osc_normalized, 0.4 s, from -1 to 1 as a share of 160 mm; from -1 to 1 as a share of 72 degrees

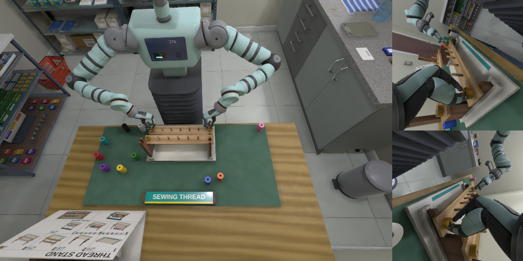R 372 -110 106, 41 9 -91, -16 99 3, 2, tips 13 29 104, 13 50 105, 6 37 62. L 373 199 105, 41 2 -91, -14 99 -4, 1, tips 13 -29 105, 13 -49 105, 6 -36 62. Base. Camera 830 178 913, -48 -5 -88, -1 100 -5

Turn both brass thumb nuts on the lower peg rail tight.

[0.008, -0.009, 0.008, 0.001, 0.004, 0.638, 0.96, 0.000, 0.000, 0.000, 0.000, 0.000, 0.000, 0.000, 0.000, 0.000, 0.018, -0.002, 0.004, -0.001, -0.004, 0.656, 0.97, 0.000, 0.000, 0.000, 0.000, 0.000, 0.000, 0.000, 0.000, 0.000, 0.000, 0.000, 0.000]
